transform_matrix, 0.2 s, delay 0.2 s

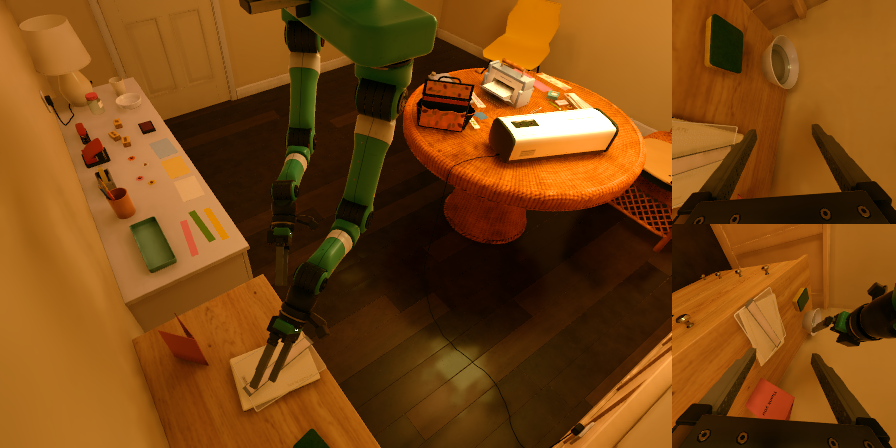R 332 284 1088, 41 71 -57, 29 49 82, 80. L 471 505 1083, 70 42 -58, 49 30 82, 80. Base. Camera 517 909 1980, -34 -60 -73, -87 49 0
right matrix: -0.865 0.285 0.413 0.332 0.502 0.494 0.710 0.284 -0.001 0.821 -0.570 1.088; gripper: 0.080
left matrix: -0.512 0.493 0.704 0.471 0.859 0.297 0.416 0.505 -0.004 0.818 -0.576 1.083; gripper: 0.080
base: 0.000 0.000 0.000

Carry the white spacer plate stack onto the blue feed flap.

right matrix: -0.865 0.286 0.413 0.332 0.502 0.494 0.709 0.283 -0.001 0.821 -0.571 1.088
left matrix: -0.511 0.494 0.704 0.471 0.859 0.298 0.415 0.504 -0.005 0.817 -0.577 1.083
base: 0.021 0.026 -0.011
